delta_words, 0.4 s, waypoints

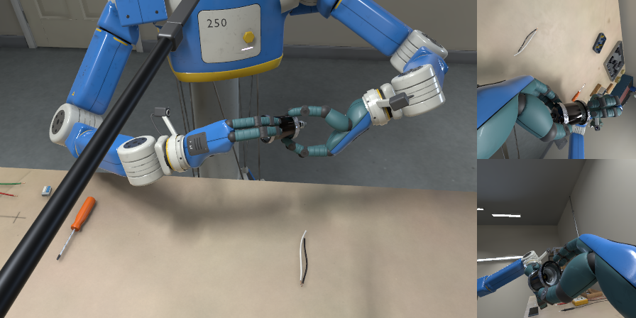R 41 475 555, 89 21 41, 42 -72 -55, 58, tips 16 10 124, 21 83 126, 4 84 126. L 95 487 575, -98 -12 16, 16 -95 26, 38, tips 16 -19 124, 21 -71 125, 4 -73 125. Base. Camera 742, 0 70 71, 100 0 0

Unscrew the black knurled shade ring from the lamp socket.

R away 1 tipaway 37 cw 9 tipleft 17 open 1t500499500i500500500m500500500 L up 1 tipnear 18 ccw 4 tipright 8 close 15t501471492i499517495m501512497 B500500500
